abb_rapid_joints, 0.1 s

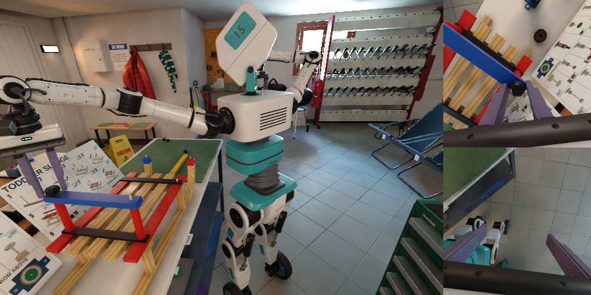R joints -2 131 33 111 -42 97 -143, 320 -301 366, 0 0 -100, 0 -100 0, 128. L joints 133 56 52 52 -108 -104 61, 37 771 302, 0 0 -100, 1 100 0, 39. Torso joints 390. Base. Camera -606 665 602, 74 -53 -40, -60 -80 -4
T_ROB_R: MoveAbsJ [-2.4,130.8,32.8,110.7,-41.5,96.9,-143.0], vmax, fine, tool0;
T_ROB_R: g_MoveTo 128.0;
T_ROB_L: MoveAbsJ [132.8,56.1,51.6,52.2,-107.7,-103.9,61.3], vmax, fine, tool0;
T_ROB_L: g_MoveTo 38.7;
Set_torso [389.8];
Set_base [0.0,0.0,0.0];

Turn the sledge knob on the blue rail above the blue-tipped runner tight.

T_ROB_L: MoveAbsJ [130.9,56.8,50.5,52.5,-104.7,-105.0,87.8], vmax, fine, tool0;
